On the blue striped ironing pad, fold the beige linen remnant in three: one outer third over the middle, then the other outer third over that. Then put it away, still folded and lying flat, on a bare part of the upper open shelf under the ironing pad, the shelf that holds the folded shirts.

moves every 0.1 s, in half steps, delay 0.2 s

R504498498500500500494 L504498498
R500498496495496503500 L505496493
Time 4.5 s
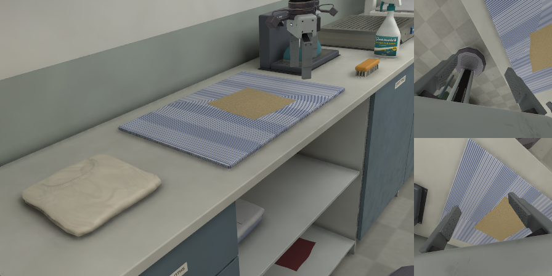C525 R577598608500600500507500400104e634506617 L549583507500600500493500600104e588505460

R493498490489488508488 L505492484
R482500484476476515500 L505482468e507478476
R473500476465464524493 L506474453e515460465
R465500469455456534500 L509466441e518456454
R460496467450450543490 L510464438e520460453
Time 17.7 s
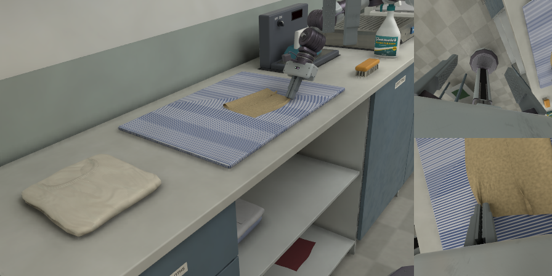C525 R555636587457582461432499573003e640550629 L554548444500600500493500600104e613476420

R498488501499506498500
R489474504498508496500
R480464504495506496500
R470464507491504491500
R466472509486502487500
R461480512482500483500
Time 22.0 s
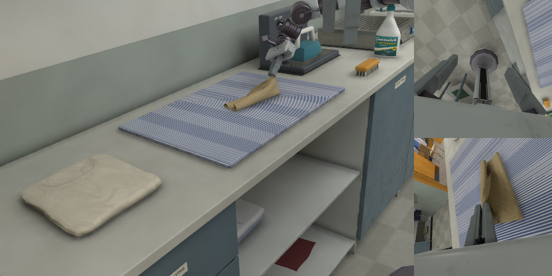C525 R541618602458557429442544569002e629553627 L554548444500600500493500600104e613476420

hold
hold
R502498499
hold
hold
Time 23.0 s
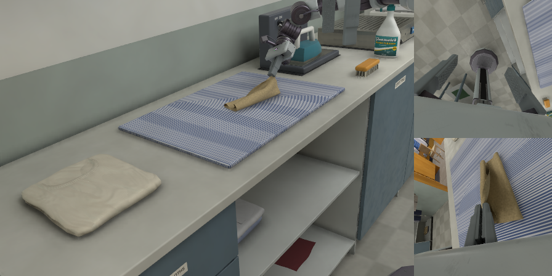C525 R541618602458557429442544569002e629553626 L554548444500600500493500600104e613476419

R520508462526496511500
R524512460529496512500
R524516460528498510500
R520516469524498507500
R515510478517498507500
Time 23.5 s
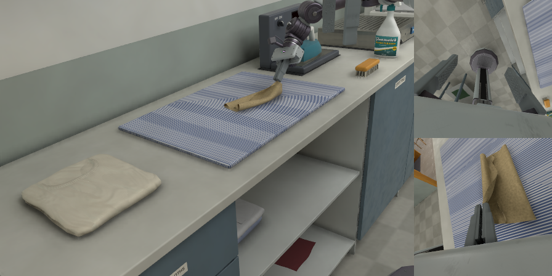C525 R545621595456566439438526574002e638551629 L554548444500600500493500600104e613476419

R509504488
R506500494503500501500
hold
hold
hold
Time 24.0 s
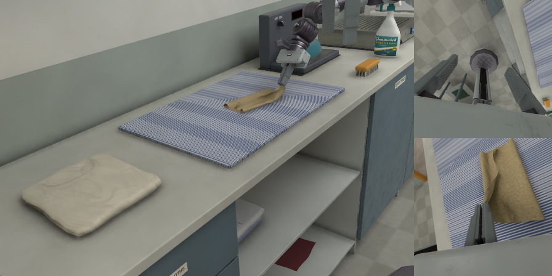C525 R548623590453571448436514576002e642550630 L554548444500600500493500600104e613476420

hold
R501498497
R499498498
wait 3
R508504493504500500500
R512510489511500499500
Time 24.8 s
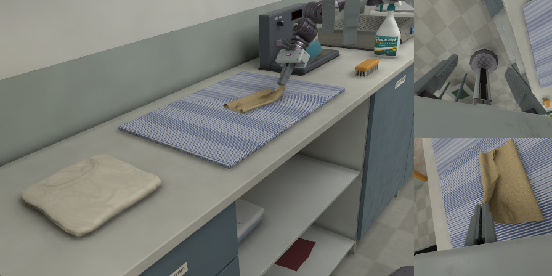C525 R548623590453571448436514576002e642550630 L554548444500600500493500600104e613476420

R518518483520498498500
R524524482524498498500
R533528485521498497500
R535528490519500497500
R529520495
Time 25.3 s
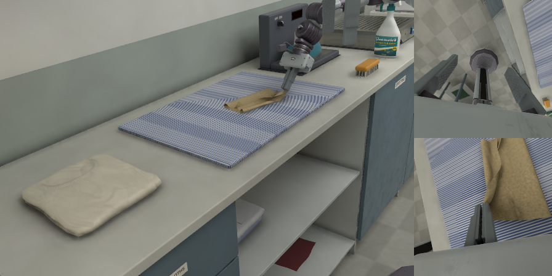C525 R551628587455578458436504576002e642550630 L554548444500600500493500600104e613476420

R521514497506500499500
R512506498502500499500
hold
hold
hold
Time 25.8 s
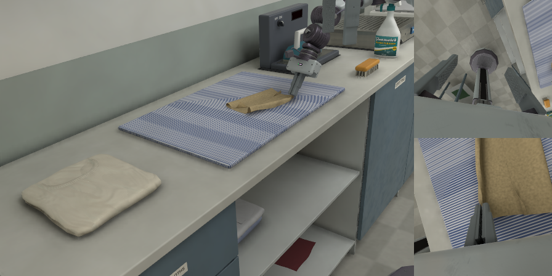C525 R557632586456582463436500577002e644550630 L554548444500600500493500600104e613476420

hold
R502498499500500500511
hold
hold
hold
R504498498500500500509
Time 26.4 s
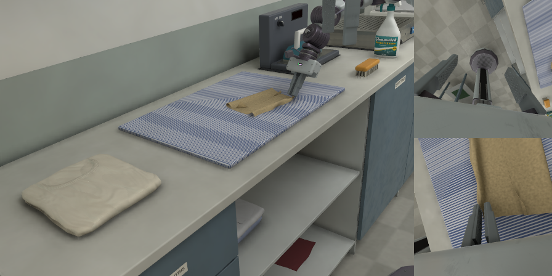C525 R557632586456582463436500577012e644550630 L554548444500600500493500600104e613476420

R504496498
R502494499500500500506
R500478500
R496464502
R479458503506500499500
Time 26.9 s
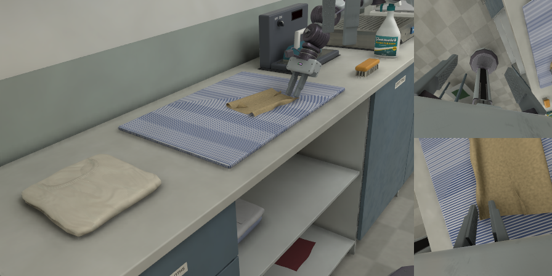C525 R557632586456582463436500577024e644550630 L554548444500600500493500600104e613476420

R458462502512500498500
R427474503522502495500
R401488506528504494500
R388496504532504492500
R388498504533504494500e360496439
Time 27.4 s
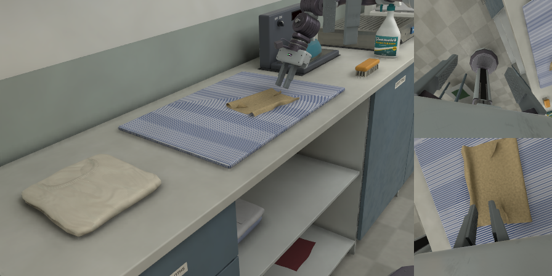C525 R545624588458586472436493577024e635550628 L554548444500600500493500600104e613476420

R393496504533504494500e367492427
R399496507531504494500e374490418
R423512496525502496500
R448524487517502498500
R472534481
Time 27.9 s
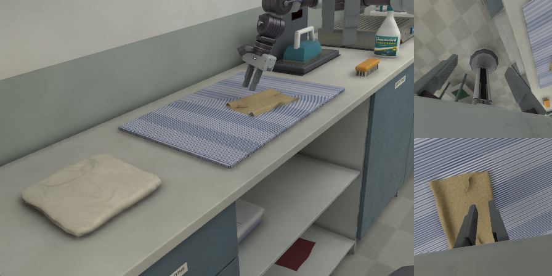C525 R517624589464593497437478575024e602550613 L554548444500600500493500600104e613476419

R485536476
R495528471
R499516464
R501510465
R502506467
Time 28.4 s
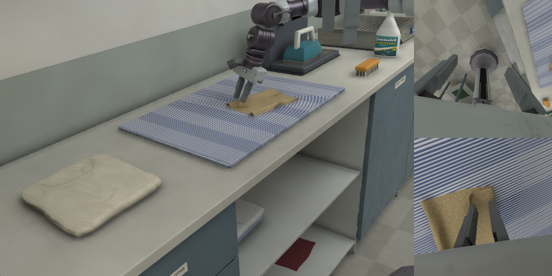C525 R511632583464593502438475574024e592553604 L554548444500600500493500600104e613476419

R503508476
R503508489
R504504495
R504494498
R506478494
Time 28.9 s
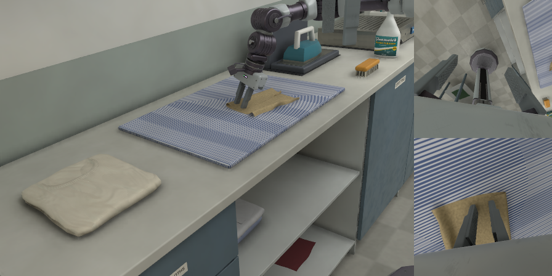C525 R511635578464593502438474574023e590555601 L554548444500600500493500600104e613476419

R510462490498500501505
R527460478487498505500
R543468465473496508506
R562482455459496509500
R572488447451496511500
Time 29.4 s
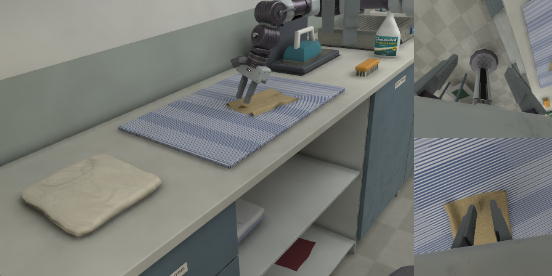C525 R514628575462593496438478575030e592553604 L554548444500600500493500600104e613476419

R566492453457494510500
R551492463465494507500
R528494476480496504500
hold
hold
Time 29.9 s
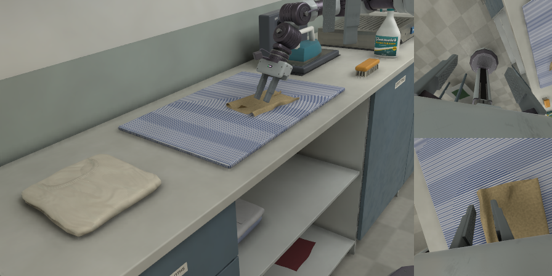C525 R529626564456583465436499577031e612557619 L554547444500600500493500600104e613476419

hold
hold
hold
hold
hold
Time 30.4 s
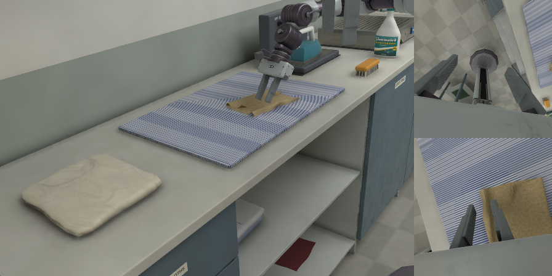C525 R529626564456582463435500576031e613557620 L554548444500600500493500600104e613476419

R502498499
hold
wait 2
R497502490
R489508481
R479516470
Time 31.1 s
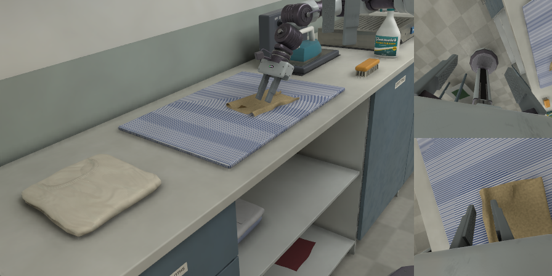C525 R529626564456582463435500576031e614557620 L554548444500600500493500600104e613476419

R475522466
R482522471
R493522479
R502520487
R507518492
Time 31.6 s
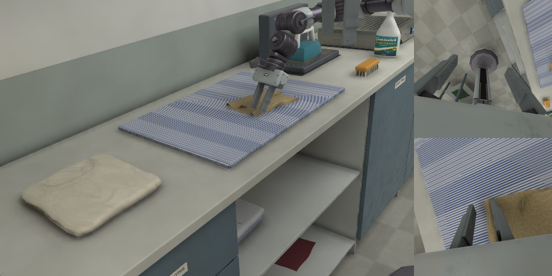C525 R524631557457582463435500576031e607560615 L554548444500600500493500600104e613476419

R506514494
R504510495500500500493
R504508495
R503508496500500500486
R505508497
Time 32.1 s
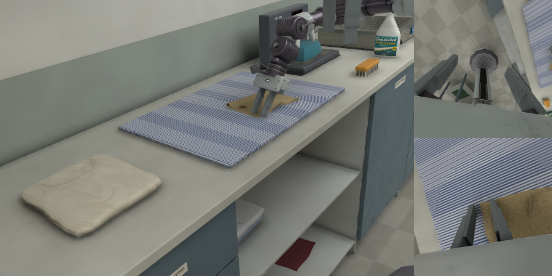C525 R524635556456582463436500576026e606562615 L554548444500600500493500600104e613476419

R505508497499500498489
R505508497
R505508497501500497494
R505508497
R505508497
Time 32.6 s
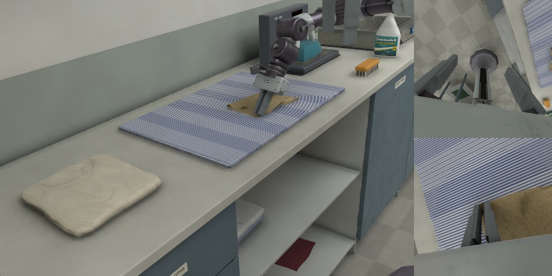C525 R524636556455582463436500577007e607563615 L554548444500600500493500600104e613476419

hold
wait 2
R505496502500498500500
R504484507499496498500
R501470518
R499460528496496497500
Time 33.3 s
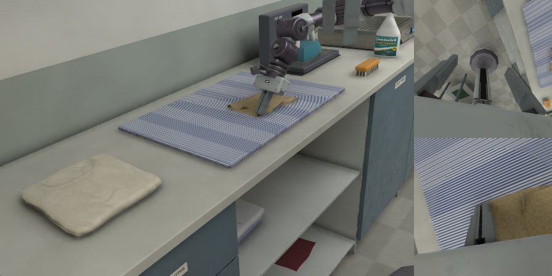C525 R524636556456582463435500576002e607563615 L554548444500600500493500600104e613476420

R499462535494498497500
R495470541491500496500
R491480546488500495500
R485488547487500493500
R478494544487500493500
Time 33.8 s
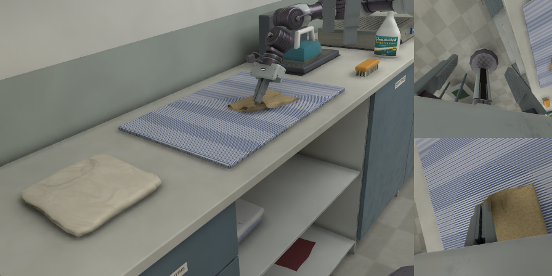C525 R523628565459581458434506575002e609559617 L554548444500600500493500600104e613476419

R475500541488500495500
R469504535490500494500
R462504527490500494500
R456504515490502494500
R455506504490502494500
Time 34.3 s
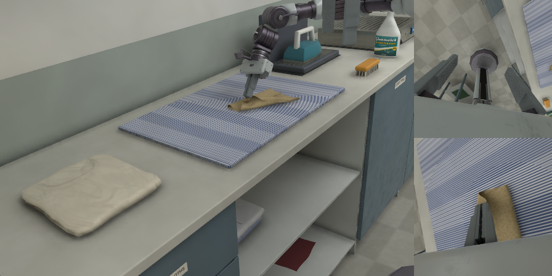C525 R517627575463578449434517574002e604558614 L554548444500600500493500600104e613476419

R461504496492502498500
R472500495
R487498498499500498500
R499496498500500500500
hold
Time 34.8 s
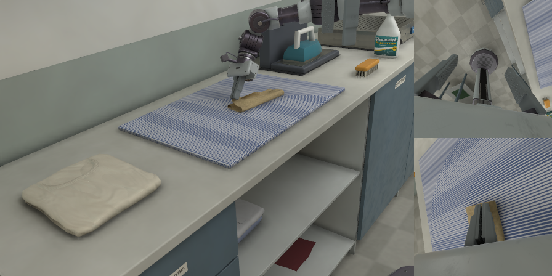C525 R505629577466575443436526572002e590558601 L554548444500600500493500600104e613476419

R505500497
hold
hold
hold
R504498495
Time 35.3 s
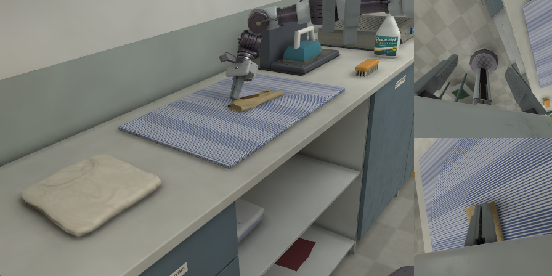C525 R505629577466575443436526572002e588558599 L554548444500600500493500600104e613476419

R504498495
hold
hold
R504502498500500500505
R504506498503500501513
R502506499
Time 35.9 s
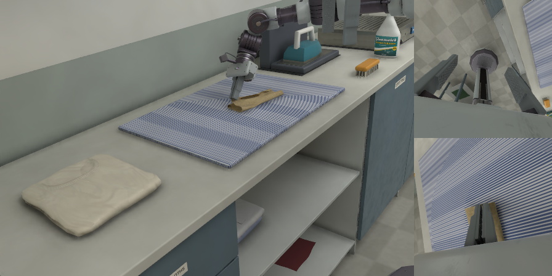C525 R505629577466575443436526572002e588558599 L554548444500600500493500600104e613476419

R502502499501500502512
R502496499502500504500
R501490502505500504506
R498480508511502508500
R497470515515508510503
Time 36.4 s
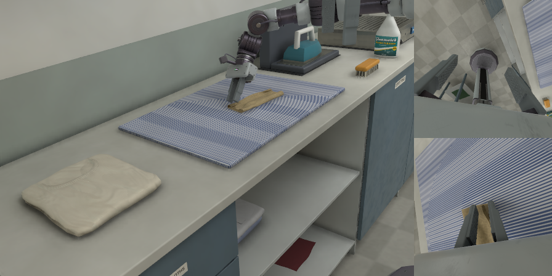C525 R504630577465576445435523573023e589559599 L554548444500600500493500600104e613476419

R515472524515522503500
R536480533511540492504
R556488540507554483500
R566492542504562477503e557490542
R569494540503566476500e547486532
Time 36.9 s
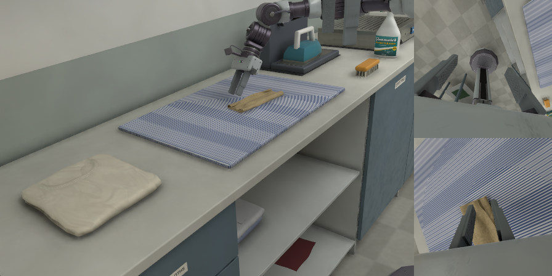C525 R508625584456581462452514587033e599557610 L554548444500600500493500600104e613476419

R569496540503566476503e532486521
R572496541503564476500
R572496541502564474504
R574496540502566474500
R576496539502566474503e497480499
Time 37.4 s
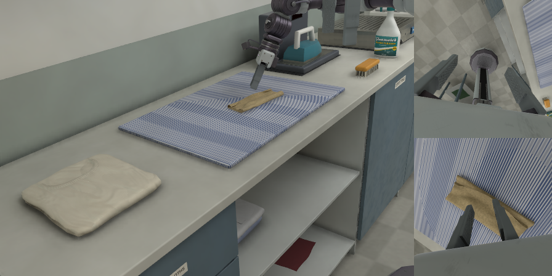C525 R526624595460591490511516598040e612554619 L554548444500600500493500600104e613476420

R580496538502566474500e493468499
R576494536503564476500e491460496 Le495502507
R564496529502552478500e489462492
R546494518500538484500e488462491
R527496508500522491500e489476492
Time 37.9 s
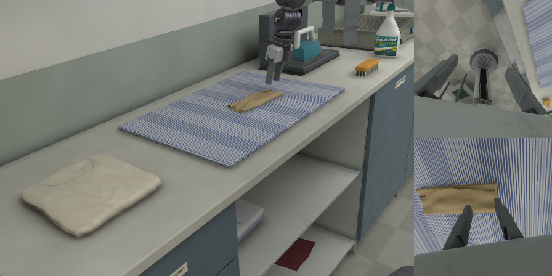C525 R545623606480597510565506575046e613548620 L554548444500600500493500600104e613476419

hold
R504498500501500497500
hold
hold
R497510499
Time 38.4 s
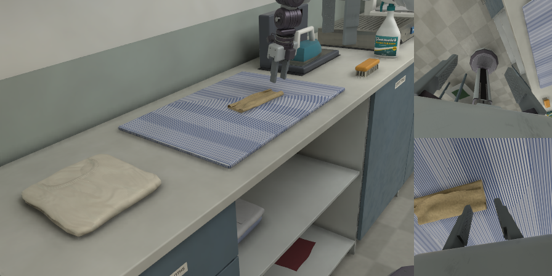C525 R549623608487598512575502566046e612543619 L554548444500600500493500600104e613476420

R492526502500498500500e490496494
R489540506500496500500e487500493
R489544506501496502500e486500492
R495542503
R499530498
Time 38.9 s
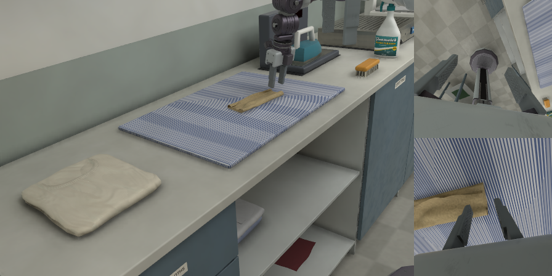C525 R547629609487599512574502568046e611543618 L554548444500600500493500600104e613476419

R504520498
R504514498500500500493
R501508497
R497510495500500500487
R497508495
